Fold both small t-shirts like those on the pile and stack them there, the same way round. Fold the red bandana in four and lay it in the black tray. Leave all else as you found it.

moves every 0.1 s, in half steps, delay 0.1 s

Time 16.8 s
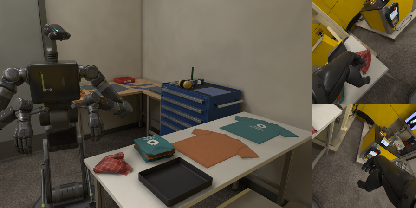C517 R351633510501600501537500407036t515522624i521572625m504573625r488573622l472575609e276622549 L418636551501600500463500593036t515479625i521428625m504428625r488427622l472425609e453621634

B502559512
B502562513
B501565513
B501566513
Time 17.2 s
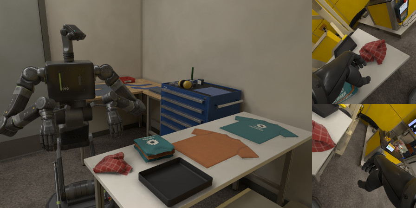C517 R379633520500600501541500409036t515522624i521572625m504573625r488573622l472575609e303622555 L445636562500600500460500592036t515479625i521428625m504428625r488427622l472425609e477621647

B501568513
B502570514
B502571514
B502570514
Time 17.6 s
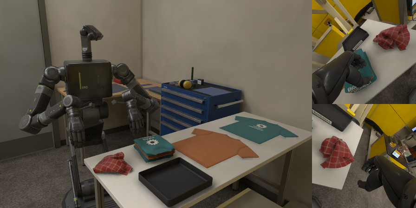C517 R410633532500600501544500410036t515522624i521572625m504573625r488573622l472575609e333622564 L474636577500600500456500590036t515479625i521428625m504428625r488427622l472425609e503621663

B502570514
B502569514
B501567514
B501565513
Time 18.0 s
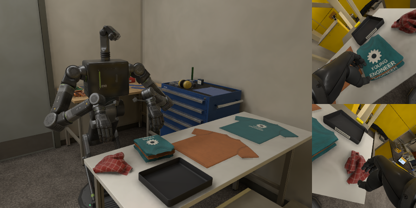C517 R441633545500600500548500412036t515522624i521572625m504573625r488573622l472575609e363622574 L503636593500600500453500588036t515479625i521428625m504428625r488427622l472425609e528621680

B501564513
B502560512
B501556511
B501553510
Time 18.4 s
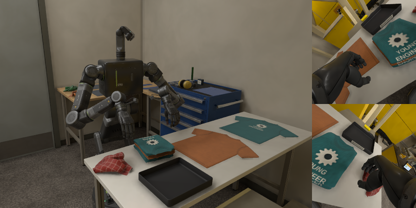C517 R469633558500600500551500414036t515522624i521572625m504573625r488573622l472575609e389622584 L529636608500600500449500586036t515479625i521428625m504428625r488427622l472425609e550621695

B501547509
B502542509
B501537508
B501532507
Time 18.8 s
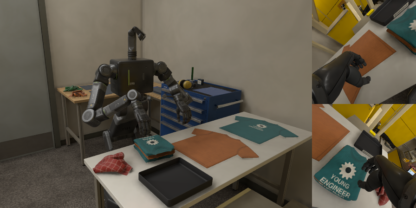C517 R488633568500600500553500415036t515522624i521572625m504573625r488573622l472575609e407622592 L547636620500600500447500585036t515479625i521428625m504428625r488427622l472425609e565621707

B501526505
B501520504
B500514502
B500508501
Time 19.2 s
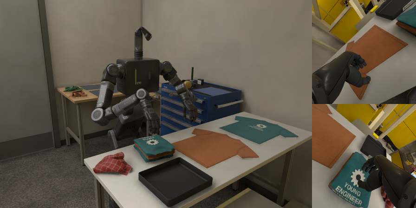C517 R499633574500600500554500416036t515522624i521572625m504573625r488573622l472575609e415622596 L557636627500600500446500584036t515479625i521428625m504428625r488427622l472425609e573621713

hold
hold
B500501501
B500503501
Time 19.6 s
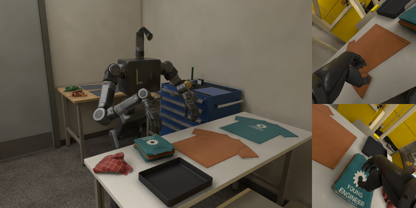C517 R500633574500600501555500416036t515522624i521572625m504573625r488573622l472575609e416622596 L558636627500600500446500584036t515479625i521428625m504428625r488427622l472425609e573621713

B500504501
B500505501
B501506501
B501507501
